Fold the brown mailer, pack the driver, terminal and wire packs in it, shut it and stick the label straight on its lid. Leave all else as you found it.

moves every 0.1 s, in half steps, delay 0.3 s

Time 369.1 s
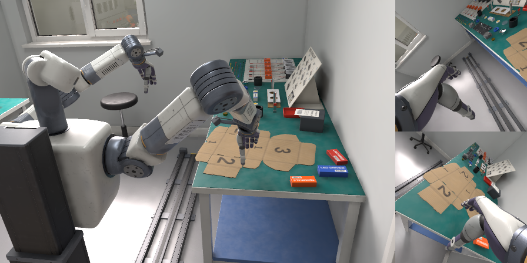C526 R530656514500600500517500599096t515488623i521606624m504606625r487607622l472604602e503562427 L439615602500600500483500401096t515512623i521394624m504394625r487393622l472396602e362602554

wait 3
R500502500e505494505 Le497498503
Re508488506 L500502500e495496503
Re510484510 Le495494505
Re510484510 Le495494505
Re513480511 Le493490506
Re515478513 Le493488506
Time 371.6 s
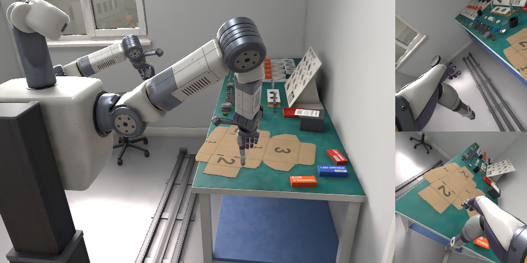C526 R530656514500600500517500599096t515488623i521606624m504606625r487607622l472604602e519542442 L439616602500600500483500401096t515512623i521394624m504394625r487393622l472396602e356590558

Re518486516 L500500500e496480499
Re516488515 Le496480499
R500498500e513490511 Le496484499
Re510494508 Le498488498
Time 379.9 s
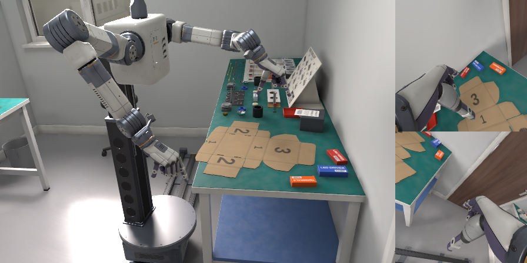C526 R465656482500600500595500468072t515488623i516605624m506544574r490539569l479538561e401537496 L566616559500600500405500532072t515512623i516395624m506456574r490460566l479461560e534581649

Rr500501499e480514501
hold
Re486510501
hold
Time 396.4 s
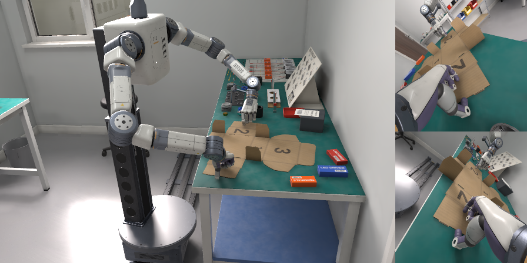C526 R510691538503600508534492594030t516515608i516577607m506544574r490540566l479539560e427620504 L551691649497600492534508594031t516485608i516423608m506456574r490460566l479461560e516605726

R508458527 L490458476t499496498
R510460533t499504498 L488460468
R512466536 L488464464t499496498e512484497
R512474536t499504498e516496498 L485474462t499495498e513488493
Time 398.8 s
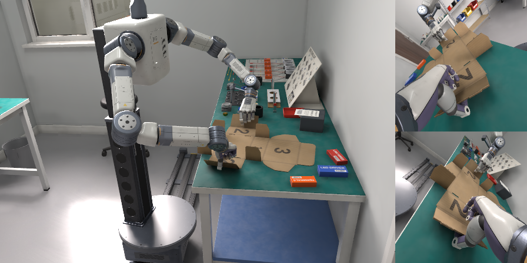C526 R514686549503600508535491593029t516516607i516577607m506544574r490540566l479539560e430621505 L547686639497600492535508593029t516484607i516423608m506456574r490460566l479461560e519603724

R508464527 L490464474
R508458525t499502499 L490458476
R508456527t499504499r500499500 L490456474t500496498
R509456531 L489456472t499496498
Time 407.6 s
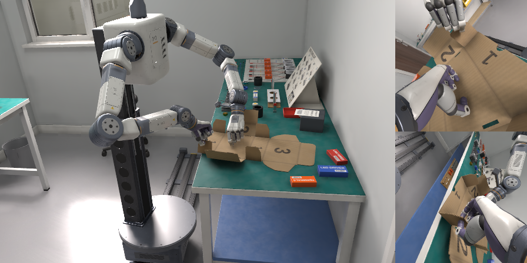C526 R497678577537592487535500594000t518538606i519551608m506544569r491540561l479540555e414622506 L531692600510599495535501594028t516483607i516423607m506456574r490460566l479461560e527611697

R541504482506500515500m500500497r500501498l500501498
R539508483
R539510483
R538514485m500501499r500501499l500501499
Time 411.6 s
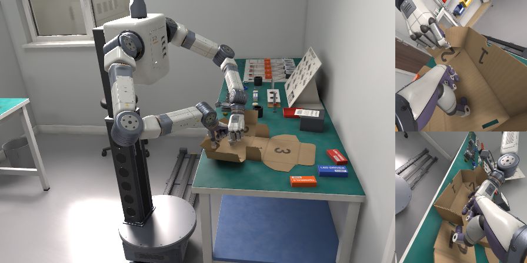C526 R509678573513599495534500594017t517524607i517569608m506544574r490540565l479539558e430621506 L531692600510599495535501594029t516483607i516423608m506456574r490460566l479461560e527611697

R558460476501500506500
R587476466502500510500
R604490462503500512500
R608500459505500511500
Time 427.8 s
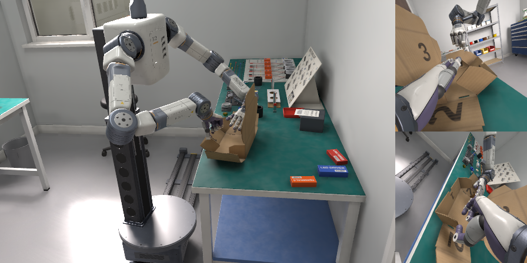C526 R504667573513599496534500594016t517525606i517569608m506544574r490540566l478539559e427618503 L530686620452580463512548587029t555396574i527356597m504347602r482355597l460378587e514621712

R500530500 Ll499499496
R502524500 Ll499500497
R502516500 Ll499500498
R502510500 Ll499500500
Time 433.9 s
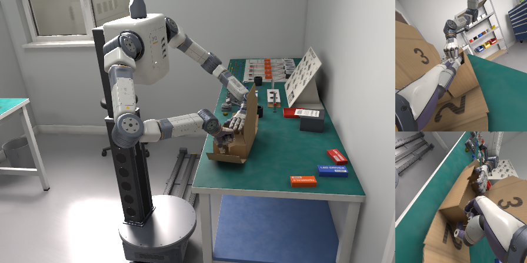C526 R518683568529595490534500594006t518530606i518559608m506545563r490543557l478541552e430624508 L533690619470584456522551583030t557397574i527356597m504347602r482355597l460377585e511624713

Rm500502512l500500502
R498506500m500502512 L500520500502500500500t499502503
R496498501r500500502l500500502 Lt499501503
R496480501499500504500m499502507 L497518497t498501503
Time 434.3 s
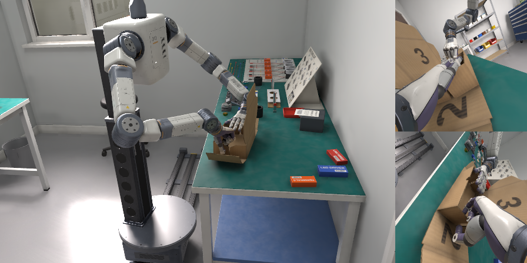C526 R519683568530595490534499594017t517524606i517570608m506543570r490541562l479539556e430624508 L533690619470584456522551583030t557397574i527356597m504347602r482355597l460377585e511624713

R496458501502500508500i500499500m499501505l501500502 L494518493t498501502l501500500
R499430496507500513500m500500499r500499501 L493520489t497500503e504504489
R501414485513500522500m500499494 L493518485t497500502
R500418465518498527500 L493518485
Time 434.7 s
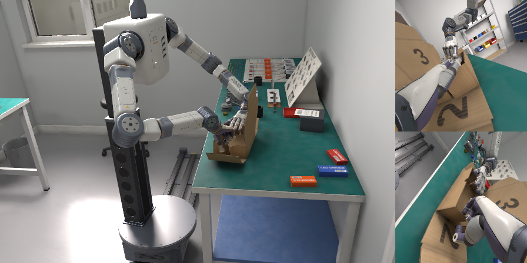C526 R518680568528595489534500594018t517525606i517570608m506545581r490541565l478539558e430624508 L533690619470585456522551583030t557397575i527356597m504347602r482355597l460377585e511624713

R499436441526496525500m500499495 L493520487
R494456419533498517500 L493518489l499501501
R486466405533498511500 L494518493
R479474398532498505500
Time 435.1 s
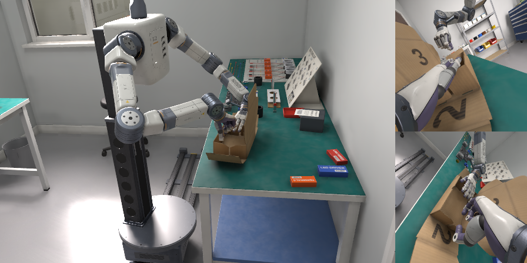C526 R517664565514599499534496594017t517525606i517569608m506544576r490540566l479539559e433617503 L532690616470584456522551583029t555396575i527356597m504347602r482355597l461377585e512623712

R471478394529498500500
R469484400524500497500
R473488420517500494500 Lt498500502
R484494450511500495500
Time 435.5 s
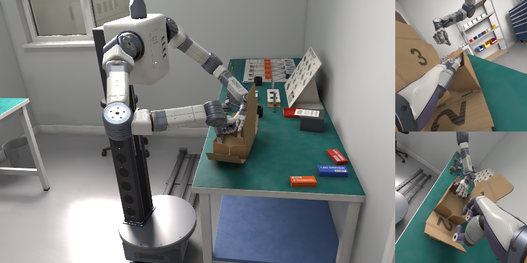C526 R513657547509597521533477591017t517525606i517569608m506544574r490540566l479539559e426611498 L532690615470585456522551583029t556396575i527356597m504347602r482355597l460378585e512624712

R495500479 Lt498500501
R503502493 Lt499501502l501500500
Lt499501502
Lt498501502
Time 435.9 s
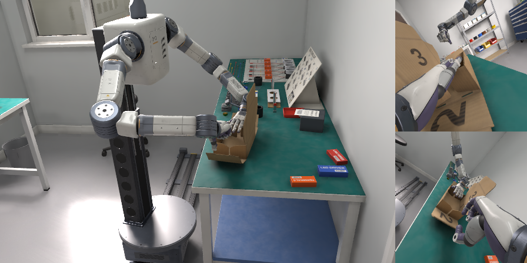C526 R508654533513594532532465588017t517525606i517569608m506544574r490540566l479539559e418607496 L531690615470585456522551583029t556396574i527356597m504347602r482355597l460378585e512624712

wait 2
R502502502 Lt498500502
R502502502500500502500
R502502502 Ll499500501
Lt500501502
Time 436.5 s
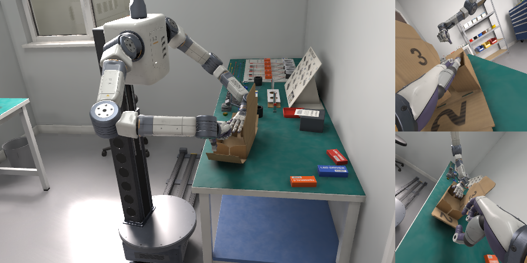C526 R508654533512594532532466588017t517525606i517569608m506544574r490540566l479539559e418607496 L532690615470585456522551583029t553396574i527356597m504347602r482355597l461377585e512624711

hold
Lt500501502l500502502
Ll501503503
Rt500498504i500504506m500500504
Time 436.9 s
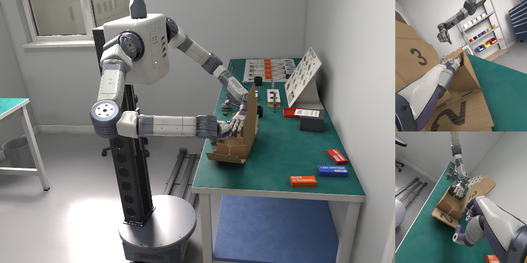C526 R508654533512594532532466588017t517525606i517569608m506544574r490540566l479539559e418608496 L532690615470585456522551583029t555396575i527356597m504347602r482355597l460377585e512624712

Rt501489513i498515514m499504521 Ll500499499
Rt502476518i503528517m499525543
Rt501469513i505530510m500548545 Ll499498498
Rt500473504i507520502m501558529 Lt500501502l499499498
Rt496485499i505507500m501541510 Ll499499498
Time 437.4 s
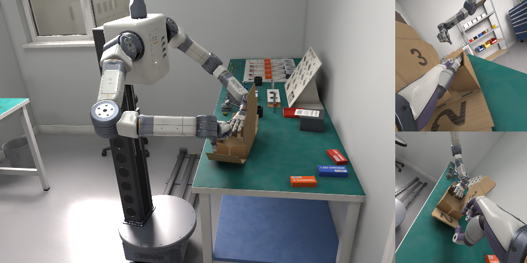C526 R508654533512594532532466588022t517522611i516574615m506543580r490540566l479539559e418608496 L532690615470585456522551583029t556396574i527356597m504347602r482355597l461379587e512624712

Ri503503499m501521500
Rm500507500 Lt498501502l501500500
Ll501501501
Rt500505501i500493501m500493500
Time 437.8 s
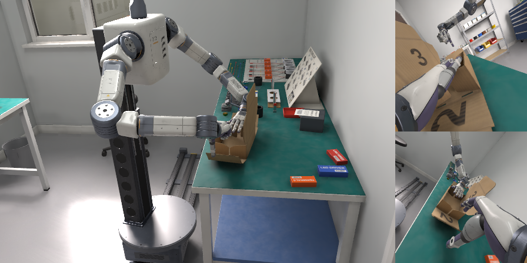C526 R508654533512594532532466588096t518489624i522604625m506600626r490540566l479539559e418608496 L532690615470585456522551583030t557397574i527356597m504347602r482355597l459376584e512624712

R502504500t500516501i500484501m500488500 Lt499501502l500501502
R502506498i500485501m500489500 Lt501501502
R501512496t500513500i500487500m500488500 Ll500501502
R501516494t500512500i500488500m500488500 Lt499501502l499500500
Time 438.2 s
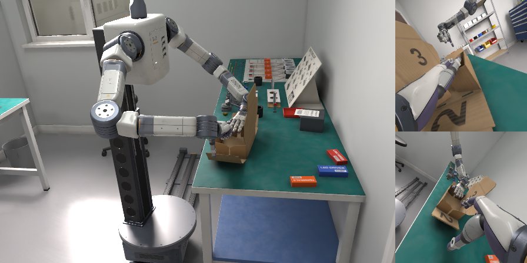C526 R508654533512594532532466588096t515489623i524604624m506605626r490540566l479539559e418608496 L532690615470585456522551583029t555396574i527356597m504347602r482355597l460376584e512624711

R500520492502498500500t500514500i500488500m500488500 L498518500500500502500t499501502l500501501
R500522490t500514500i500488500m500488500
R500522490t500511500i500495500m500488500
R500522490502500500500t500502500i500495500m500489500 L497518503l499500500
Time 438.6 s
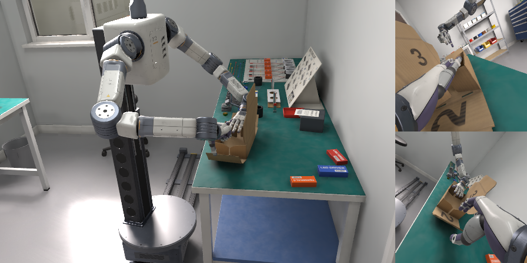C526 R508656532512594532532466588066t515506624i524585625m506589625r490540566l479539559e418608497 L532690615471585456522551583030t556396575i527356597m504347602r482355597l460376584e512624712

R500522490t500502500i500496500m500495500 Lt500501501l500501500
R500522490i500498500 Ll500502501
R500522490502498500500t501512498i499494499m500496498r500500498l500500499 Lt500501501
R500522490t500502500i500498500m500497500r499500500l499500500 Ll500501501
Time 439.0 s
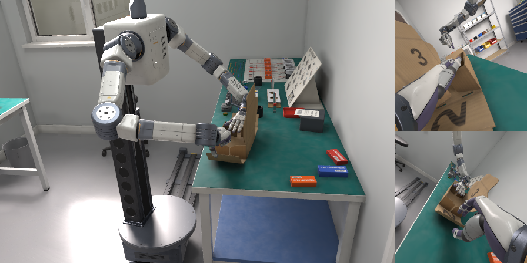C526 R507660530512593533531464588039t515520624i524575625m506574626r490540566l479539559e418610498 L532690615470585456522551583029t555396575i527356597m504347602r482355597l460377585e512624711

R500524490t500509498i500494499m500494498r500500498l500500499 Lt502501502l500501501
R500526492t499496501i501502501m500501501r500500501l500500501
R501530494502500500500 Ll500501501
R502534498e508510506 Lt499501502
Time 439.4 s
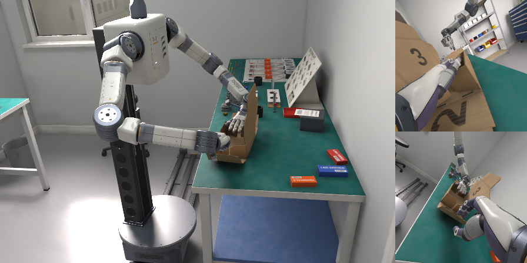C526 R507664528512593535530463588028t516526624i523569625m506570624r490540565l479539559e419612499 L532690615470585456522551583029t554396574i527356597m504347602r482355597l460378585e512624711

R502540500504500499500e510514508
R504544501504500499500
R503546503504500499500
R503544505504500499500 Lt499501502l500500501
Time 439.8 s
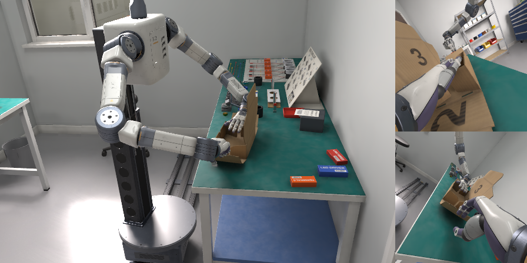C526 R506670527513592536530462587032t515523624i524571626m506571625r490540566l479539560e420614500 L532690615470585456522551583029t556396574i527356597m504347602r482355597l460379586e512624711

R503542503
R505536503502500500500 Lt499501502
R504526501502500500500 Lt498500502l499499499
R502518502
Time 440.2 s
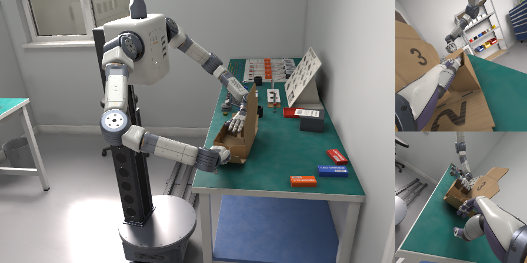C526 R506678528513591539530459586033t515523624i524571626m506571625r490540566l479539560e422618503 L532690615470585456522551583029t555396574i527356597m504347602r482355597l460379586e512624711

Lt499501502
R502504500 Lt500501501
hold
hold
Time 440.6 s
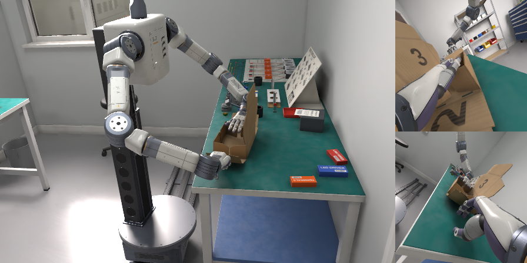C526 R507684529514591540530458586033t515523625i524571626m506571625r490540566l479539560e424621505 L531690615470585456522551583029t554396575i527356597m504347602r482355597l460377585e512624712

Lt499501502
hold
R505500505 Ll501500501
R508500517
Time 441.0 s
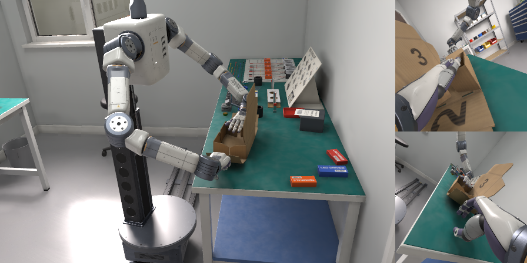C526 R507684529514591540530458586033t515523624i524571626m506571625r490540566l479539560e424621505 L532690615470585456522551583029t554396574i527356597m504347602r482355597l460377585e512624711

R513500532
R517500545 Ll499500500
R518496549504500499500 Ll500501501
R517496545509500496500
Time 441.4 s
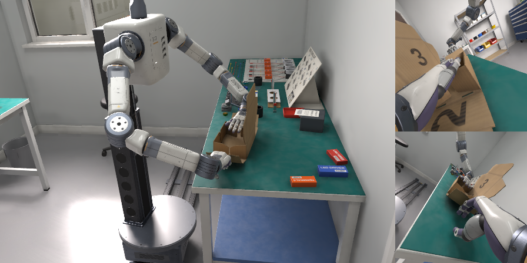C526 R507684531514591540530458586033t515523625i524571626m506571625r490540566l479539560e424622505 L532690615470585456522551583029t553396575i527356597m504347602r482355597l461376584e512624711

R514494536515500494500m501501500 Lt499500501l500501501
R513492530523500493500e509516514 Ll499500500
R512486526529500491500 Lt498500501
R512480526531500491500m500501500 Ll500501501
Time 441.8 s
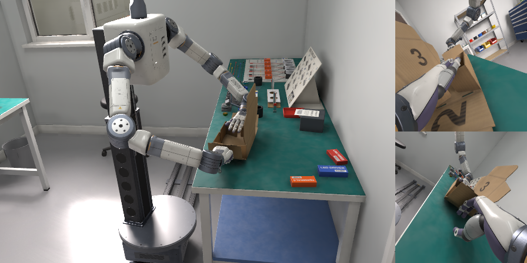C526 R511683540515589543529454584033t515523625i524571626m506571625r490540566l479539560e425624507 L532690615470585456522551583029t553396575i527356597m504347602r482355597l461377585e512624712

R511476530529500491500 Ll500502502
R514470534523500493500 Lt498500502
R515466538515500494500m500502500 Ll500501500
R516464542510500498500 Lt498500502
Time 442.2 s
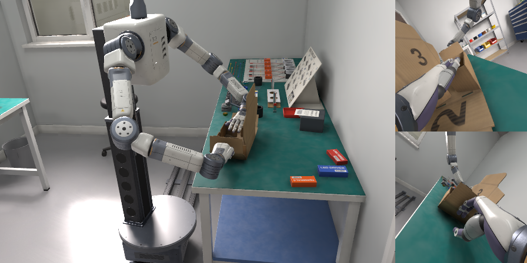C526 R513679546521578559525437574033t515523625i524571626m507571625r490540566l479539560e427628511 L532690615470585456522551583028t552395574i527356597m504347602r482355597l460377585e512624712

R517468545506500499500i500501500 Lt499501501
R519474549503500497500i500502500
R519484549501500494500i500503500m500499500 Lt500501502l500499499
R519494549498500492500e506506509 Lt501502502
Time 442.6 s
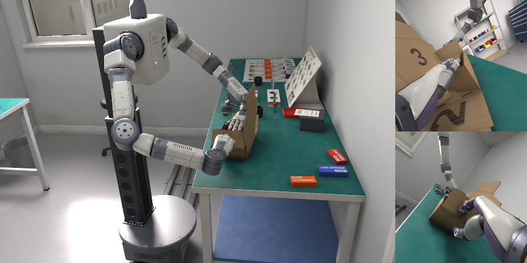C526 R515672554523571567523429567033t515522625i524569626m507572625r490540566l479539560e427630513 L531690615470585456522551583028t553395574i527356597m504347602r482355597l460378585e512624712

R516500543492500492500i500503500 Lt500501502
R514504536482502494500i500503500 Ll499499500
R511508528472504496500 Lt498500502
R507510521465504498500 Ll500501501
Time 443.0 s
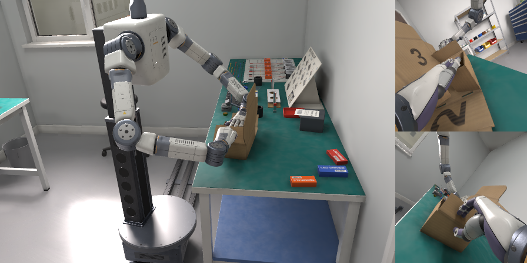C526 R519669564526570567520429567034t515523625i524571625m507572625r490540566l479539560e428632515 L531690615470585456522551583028t553395574i527356597m504347602r482355597l460377584e512624712

R504512516460504497500 Lt498501502l500501501
R503514512458506497500 Lt498501502
R503516512458508497500 Lt499502502l500501502
R502516510460508495500i500499500 Lt500501502
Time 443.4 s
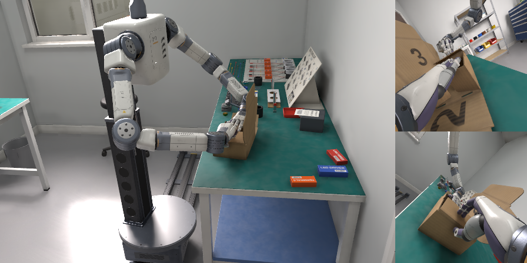C526 R521670568529581551519443580035t515522625i524573625m507571625r490540566l479539560e427630513 L531690615470585456522551583028t554395574i527356597m504347602r482355597l460376584e512624712

R502518508460510495500 Lt501501502
R502520508462510494500 Lt500501502l501503503
R504522507461512492500i500498501 Lt498500501l501504504
R504524507461512492500i500497501 Lt498501501l501503503
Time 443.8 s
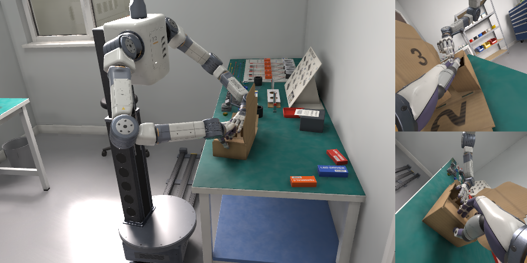C526 R521673570534591525523466591035t515522625i524574625m507571625r490540566l479539560e427625509 L532690615470585456522551583029t552395575i527356597m504347602r482355597l460377585e512624711

R506522507464512494500 Lt498500501l500500499
R505518505472510494500 Lt500501501
R504512501481506496500 Lt499500502l499498497
Ri500499499 Lt499501502l499498497
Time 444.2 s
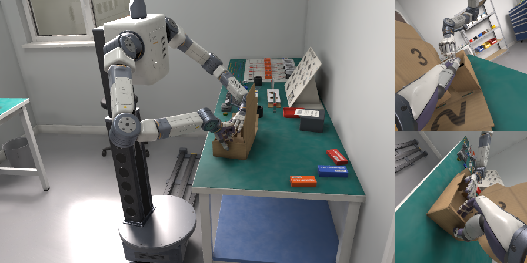C526 R521677570539592498529490595035t515522625i523572626m507571625r490540566l479539560e428623507 L531690615470585456522551583028t551395574i527356597m504347602r482355597l461380588e512624712

Lt499501502l499498498
Lt499501502l499498498
hold
Rt500507500m500494500 Lt499501502
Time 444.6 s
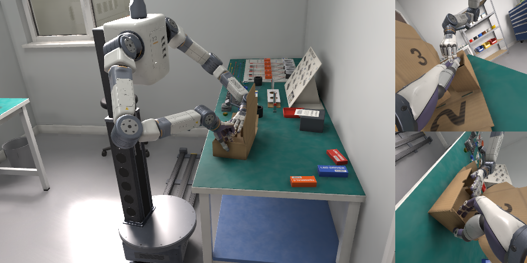C526 R521678571540591486533500595034t515522625i523571626m507571625r490540566l479539560e429626509 L531690615470585456522551583028t552395574i527356597m504347602r482355597l460378585e512624711

R502504498t500513500i501500500m500488500 Lt499501502
R501506496t500504500m500488500 Ll500501501
R499508494t501508498i500497500m500498499 Lt499501502
R499510494t503522492i498490498m499493495r500500498l500500498 Ll501501501
R496512493t505535485i497483495m499487492r500500497l501500497 Ll501501502
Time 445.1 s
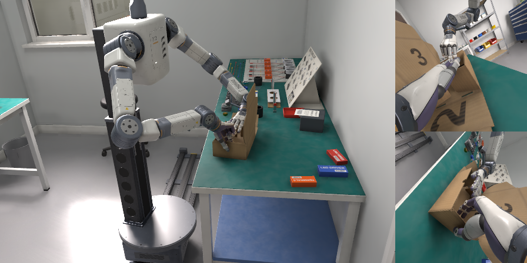C526 R521678570540591486533500595030t514525625i524572625m507567626r490540566l479539560e429626509 L531690615470584456522551583028t551395574i527356597m504347602r482355597l459376583e512624711

R497512495t506536483i498482494m499483491
R497512497i498483494m499481491r500500497l501501497
R498512498t507531486r500500497
R498514500t507529487m499481491l501500498 Ll500501501
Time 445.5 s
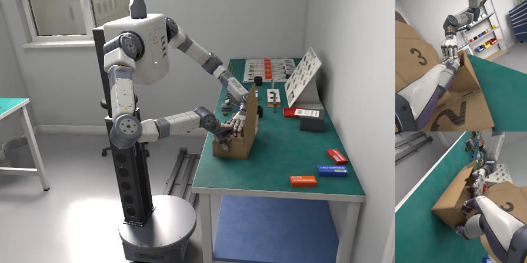C526 R520680569540591486533500595018t513532623i523567625m506565624r490540564l478539558e428625509 L532690615470584456522551583028t551395574i527356597m504347602r482355597l460377584e512624711

R498514500i499484495r500500497l500500498
Rl500500498
hold
Rt508528487r500501498l500501498 Ll499500501
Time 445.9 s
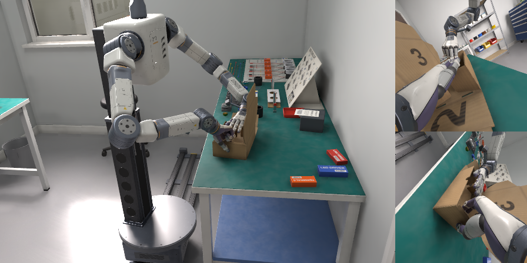C526 R520680568541590486533500594013t512536622i522565624m507564624r490540561l479540555e427625508 L532690615470585456522551583028t551395574i527356597m504347602r482355597l461377585e512624711

hold
hold
Rm497481490r499501499l500501499 L498514502
L498508502503498503500l500502502
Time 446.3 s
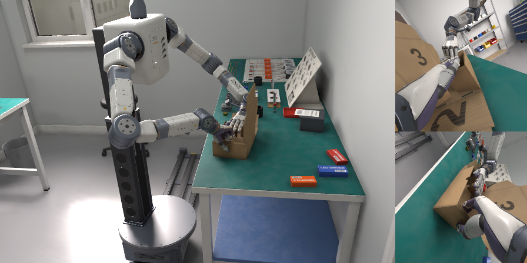C526 R520680568541590486533500594012t512537622i524564624m508563624r490540559l479540553e427625509 L531690615470585456522551583028t551395574i527356597m504347602r482355597l460377585e512624711

L498498502
Rt510528487m501483491r500501499 L498486502501498504500t500500501
L504466507l500500499
L509448514t503500499l500498498
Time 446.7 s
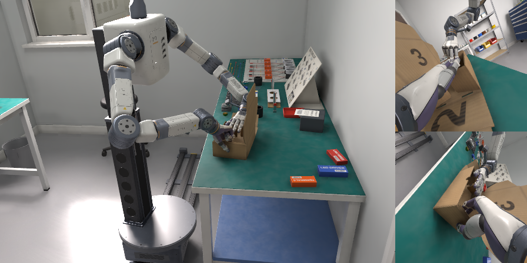C526 R520681568541590486533500594011t512537622i524564624m504562624r490542557l478541552e427625508 L531690615470585456522551583029t551395575i527356597m504347602r482355597l460378586e512624712

L521430530499498496500t504500499e508456543
L531420544499500494500e508446552
L538422565500500492500t502500499e503440559
Ri498485494r500501499 L536434578504502491500t501500499
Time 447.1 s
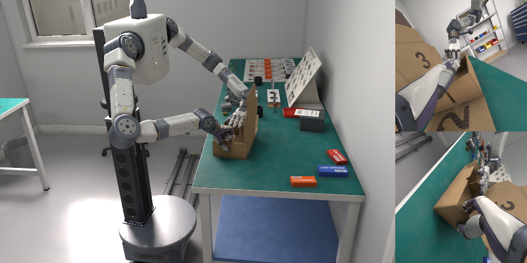C526 R520681568541590486533500595011t512537622i524564624m504562624r490542556l478542551e427625508 L532684617469585456520551584029t551396576i527356597m504347602r482355597l460378586e512621716

L539444590508500488500
L537450590509502488500
L530462577508502488500
L523474556505502493500
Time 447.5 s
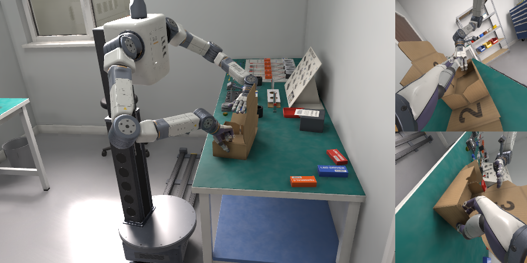C526 R520681568541590486533500595011t513537622i524564624m504562624r490542556l478542551e427625508 L538669629474586457523549584029t555396574i527356597m504347602r482355597l460377585e513610727

L513488532
L507496511502500500500
Rt510527488i497484494m501483491
L502502498
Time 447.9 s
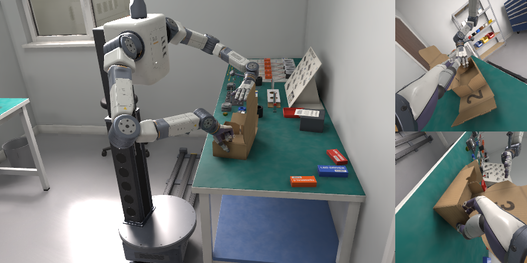C526 R520681568541590486533500595011t513537622i524564624m504562624r490543556l478542551e427625508 L545661644481590461527543586029t556396574i527356597m504347602r482355597l460377585e510601736

hold
Lt503502501i500502502
Lt518519512i499510511m500506506r500509509l500501501
Lt521548530i499518517m501521516r502549524l503522515
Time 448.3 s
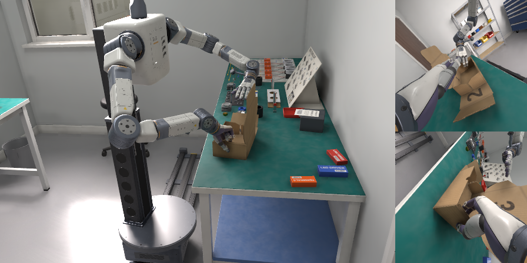C526 R520681568541590486533500595011t513536622i522563624m505562624r490543556l478542551e427625508 L545660646482591462528542586029t556396574i527356597m504347602r482355597l460377585e510600737

Lt500576544i498532523m502533520r506591505l511563514
Lt458591540i498525516m502539516r507592466l518580485
Lt445573522i499516509m501527508r505557447l514560460
Lt456544506i499509504m500515503
